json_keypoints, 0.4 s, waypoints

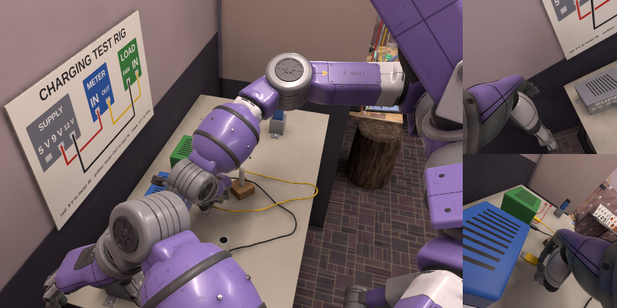R 524 -25 29, 2 -4 -100, -14 -99 4, 0, tips 17 37 107, 19 52 108, 7 44 66, -10 42 58. L 571 335 192, 0 0 -100, -99 -17 0, 96, tips 15 12 123, 21 -106 124, 4 -106 125, -13 -107 122. Base. Camera 295 587 732, 22 -74 -64, -96 -28 0
{"right": {"points": [521.5, -20.3, 148.5, 525.0, -15.3, 28.3, 522.2, -35.0, 29.0], "thumb": [16.9, 37.3, 106.6], "index": [18.9, 52.3, 108.5], "middle": [6.8, 44.3, 65.9], "ring": [-10.3, 41.8, 58.3]}, "left": {"points": [570.7, 334.9, 312.4, 513.7, 325.3, 192.3, 628.0, 344.7, 192.5], "thumb": [15.1, 12.0, 123.1], "index": [21.1, -105.7, 124.2], "middle": [4.0, -106.2, 125.3], "ring": [-12.5, -106.9, 121.5]}, "base": [0.0, 0.0, 0.000]}

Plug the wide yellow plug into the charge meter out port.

{"right": {"points": [474.0, -20.7, 173.1, 475.8, -12.9, 53.0, 474.4, -32.9, 53.3], "thumb": [17.9, 42.3, 104.6], "index": [19.8, 47.9, 106.0], "middle": [6.8, 44.3, 66.3], "ring": [-10.3, 42.3, 57.8]}, "left": {"points": [570.5, 335.0, 312.6, 513.5, 325.5, 192.5, 627.9, 344.8, 192.8]}}
